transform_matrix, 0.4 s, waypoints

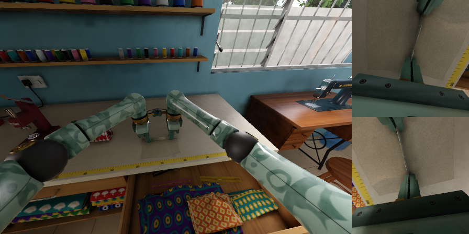R 652 -63 156, 1 12 -99, 100 0 0, 2. L 652 47 155, 0 -12 -99, -100 0 0, 2. Base. Head -10 35. Camera 219 -15 586, 81 -14 -57, -17 -98 0
right matrix: 0.003 1.000 0.005 0.652 0.992 -0.004 0.124 -0.063 0.124 0.005 -0.992 0.156; gripper: 0.002
left matrix: 0.002 -1.000 0.004 0.652 -0.993 -0.003 -0.121 0.047 0.121 -0.004 -0.993 0.155; gripper: 0.002
base: 0.000 0.000 0.000
head: -0.174 0.612

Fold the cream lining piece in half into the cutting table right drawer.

right matrix: 0.005 1.000 0.005 0.654 0.992 -0.006 0.125 -0.063 0.125 0.005 -0.992 0.172; gripper: 0.000
left matrix: 0.003 -1.000 0.002 0.651 -0.992 -0.003 -0.130 0.047 0.130 -0.002 -0.992 0.172; gripper: 0.005
head: -0.176 0.612
